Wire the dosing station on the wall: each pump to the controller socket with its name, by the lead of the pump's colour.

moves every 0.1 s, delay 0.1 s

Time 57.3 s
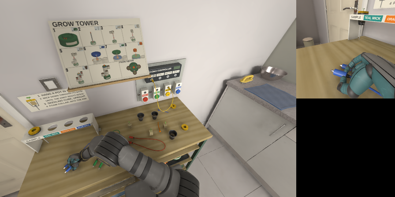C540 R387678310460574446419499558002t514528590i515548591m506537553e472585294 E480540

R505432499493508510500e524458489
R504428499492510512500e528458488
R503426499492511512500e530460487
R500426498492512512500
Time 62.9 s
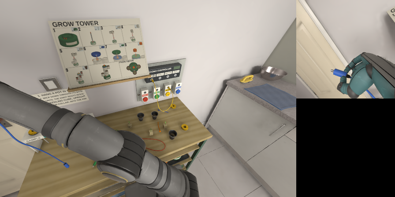C540 R367529307404516477476496597002t514528590i515548592m506538553e486563279 E480540

hold
hold
hold
hold
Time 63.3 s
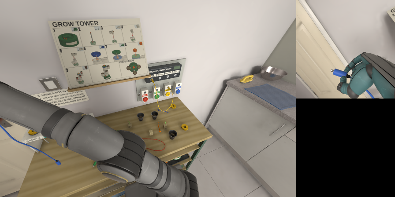C540 R367529307404516477476496597002t514528590i515548592m506538553e486563279 E480540

hold
hold
hold
hold
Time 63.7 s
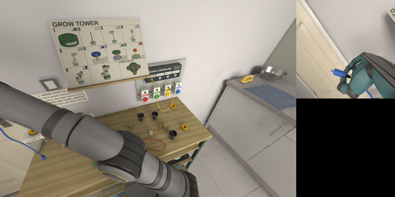C540 R367529307404516477476496597002t514528590i515548592m506538553e486563279 E480540

hold
hold
hold
hold
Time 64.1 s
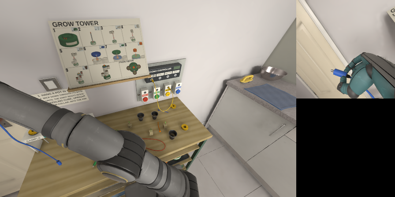C540 R367529307404516477476496597002t514528590i515548592m506538553e486563279 E480540

hold
hold
hold
hold
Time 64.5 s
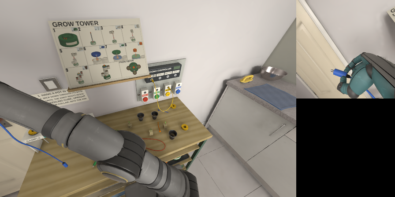C540 R367529307404516477476496597002t514528590i515548592m506538553e486563279 E480540

hold
hold
hold
hold
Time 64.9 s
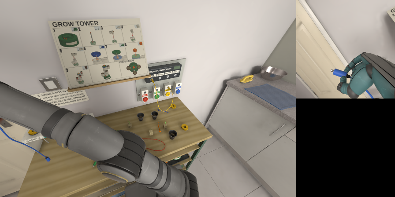C540 R367529307404516477476496597002t514528590i515548592m506538553e486563279 E480540

hold
hold
hold
hold
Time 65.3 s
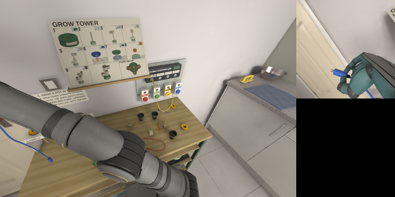C540 R367529307404516477476496597002t514528590i515548592m506538553e486563279 E480540

hold
hold
hold
Rt502517491i504483488 B500496500
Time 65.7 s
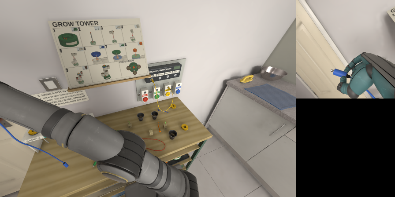C540 R367529307404516477476496597002t514528590i515548592m506538553e486563279 E480540

B500488500
B501477500
B501467499
B501458499
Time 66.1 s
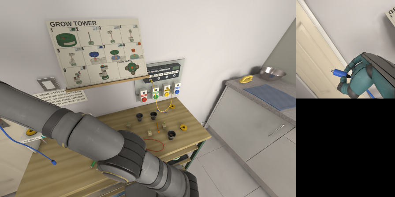C540 R367529307404516477476496597002t513528590i515548592m506538553e489563280 E480540

R502500501 B502450499
B502443499
B502438499
B502434499
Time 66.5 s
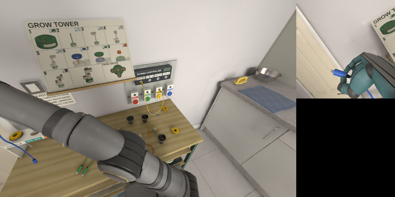C540 R367529307404516477476496597002t513528590i515548592m506538553e490563280 E480540

B502431499
B502430498
B502430498
B502432499
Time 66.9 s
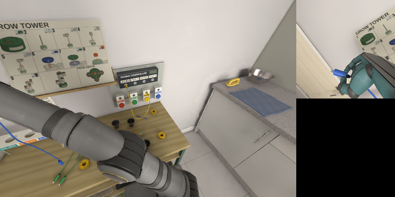C540 R367529307404516477476496597002t513528590i515548592m506538553e489563281 E480540

B502436499
B502442499
B502449499
B501456499
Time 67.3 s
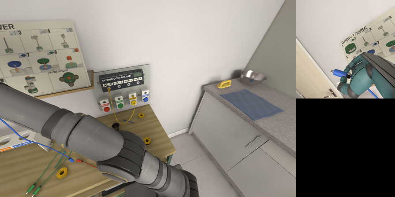C540 R366529307404516477476496597002t513528590i515548592m506538553e488563280 E480540

B501465499
B501474500
B501485500
hold
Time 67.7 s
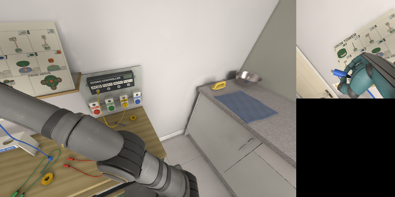C540 R366529307404516477476496597002t513528590i515548592m506538553e486563279 E480540

hold
hold
hold
hold
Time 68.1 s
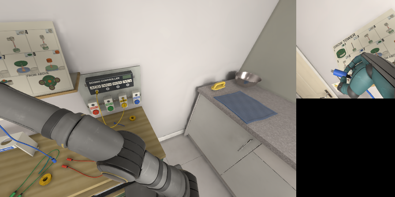C540 R366529307404516477476496597002t513528590i515548592m506538553e486563279 E480540

hold
hold
hold
hold
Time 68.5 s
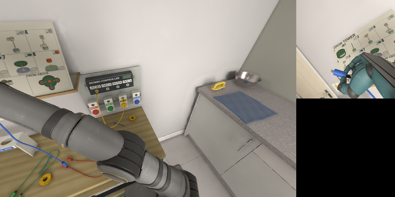C540 R367529307404516477476496597002t513528590i515548592m506538553e486563279 E480540

R519499508495502498500
R538499516490503496500
R554498522486504495500
R561499524484505495500
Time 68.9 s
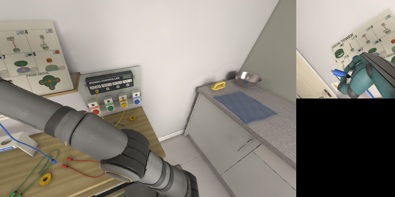C540 R373529310404517478478502597002t513528590i515548592m506538553e495557279 E480540

R562500525483505496500
R562500525483506497500
R563500526482506498500
R564500526482506499500
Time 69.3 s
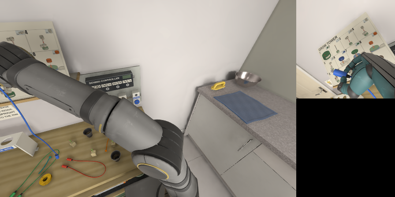C540 R391529317403516480484520597002t513528590i515548592m506538553e511551277 E480540

R564500526482506500500
R564499526482506501500
R565499526482506502500
R565500526482506503500
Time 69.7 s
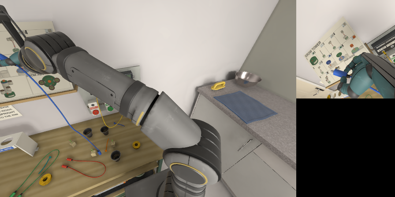C540 R410529325402512484490538592002t513528590i515548592m506538553e524549275 E480540

R565500526482506504500
R565500526482506505500
R565500526482506507500
R566500526483506508500
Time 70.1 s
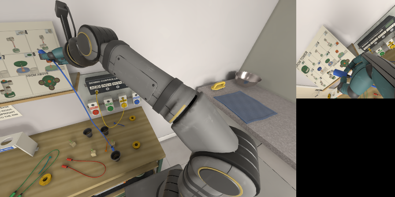C540 R430529334401505489493555583002t513528590i515548592m506538553e535549271 E480540

R566500526483507509500e533507492
R567500526484507510500
R567500526485507511500
R567500526485507512500
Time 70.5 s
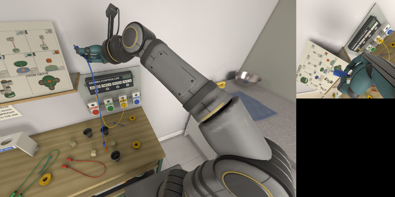C540 R451528342400493496492568573002t513528590i515548592m506538553e545551268 E480540

R567500525486507513500
R568502525487508514500
R568511525488508515500
R569521525488508515500e533518490
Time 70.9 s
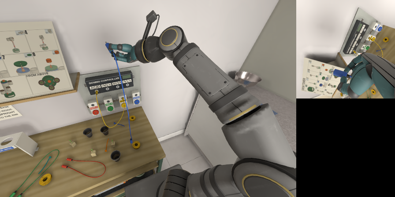C540 R472528350402479506487577563002t513528590i515548592m506538553e553555265 E480540

R569535524489508516500
R569547524490508517500
R568555523491508518500
R564559521492508517500
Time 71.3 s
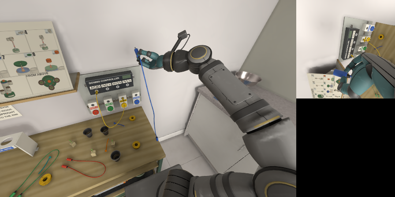C540 R494538357408463517478580555002t513528590i515548592m506538553e565563262 E480540

R543557513489508511500
R517552505485508502500
R490543498480510494500
R472536497476512487500
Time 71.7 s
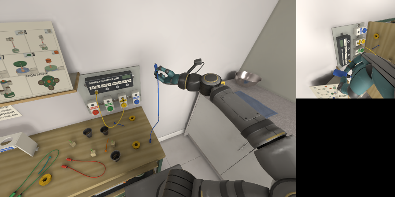C540 R506555361415456529473584547002t513528590i515548592m506538553e568566257 E480540

R458534501475514482500e447467490
R450536506476514479500
R445539512479512477500
R444540517482509477500
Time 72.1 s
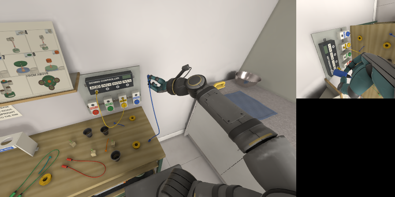C540 R494567362415482550495596526002t513528590i515548592m506538553e552556255 E480540

R445540521486506477500
R446541524489503478500
R448541527492499479500
R449541530494496480500
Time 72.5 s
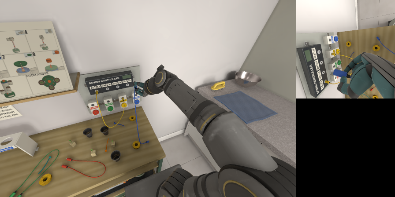C540 R477580368418512556521597511002t513528590i515548592m506538553e536550266 E480540

R452541534495493482500
R454541538497490483500
R458541542498486485500
R461540546499483487500
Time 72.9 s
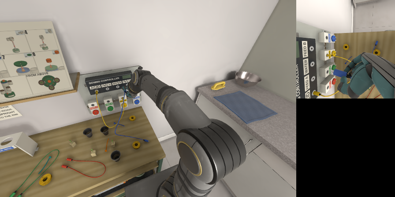C540 R462593379418531548539591509002t513528590i515548592m506538553e520550283 E480540

R467537548499482491500
R473533547500483494500
R481526541500487497500t504517491
R487520533
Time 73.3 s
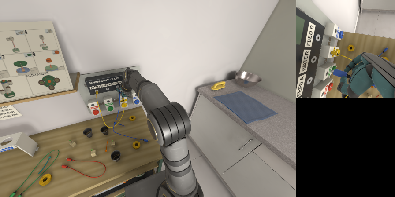C540 R452605392415541532547587515002t513528590i515548592m506538553e508558300 E480540

R493512521501496500500
hold
hold
hold
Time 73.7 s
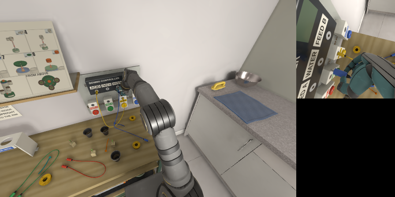C540 R449609398413541528547587518002t514528590i515548592m506538553e506562305 E480540

hold
hold
hold
hold
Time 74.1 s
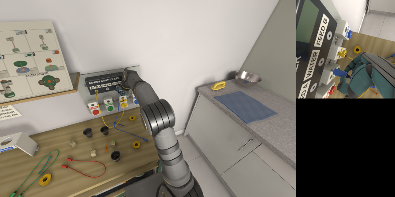C540 R449609399413541528547587518002t514528590i515548592m506538553e506562306 E480540

R500499500
hold
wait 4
R499500507498501499500
R497501514496502499500
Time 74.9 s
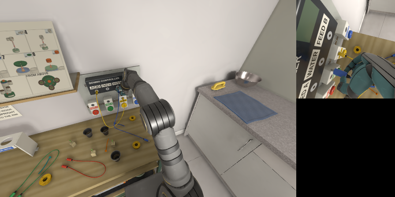C540 R448609399413541528547587518002t514528590i515548592m506538553e506562306 E480540

R496502520495503498500
R496502521495504498500
R497502517
R498501512
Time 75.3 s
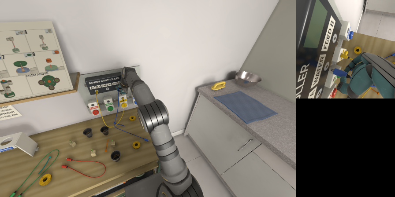C540 R447610405415545529549586512002t514528590i515548592m506538553e503568313 E480540

R498500509
R498499507
hold
R499499505
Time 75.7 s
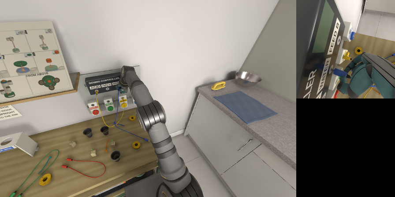C540 R446610407415545529549586511002t514528590i515548592m506538553e502571315 E480540

hold
hold
hold
hold
R499500504t503519490i504482487
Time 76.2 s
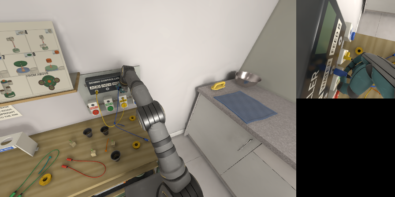C540 R446610408415545529549586511002t514528590i515548591m506538553e501572316 E480540

R498500506t503519489i504481486
R497500508t504520489
R497500509
R497500509
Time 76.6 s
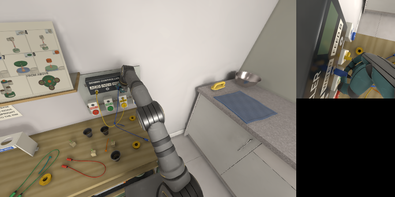C540 R446610409416545529550586511002t513528590i516548592m506538553e501574318 E480540

R497500508
R496500508
hold
R497499505
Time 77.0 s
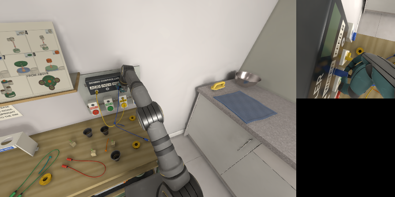C540 R445610410416545529550586511002t512529589i516549592m506538553e500576320 E480540

R499500502
R499500499
R500500498
R500499498
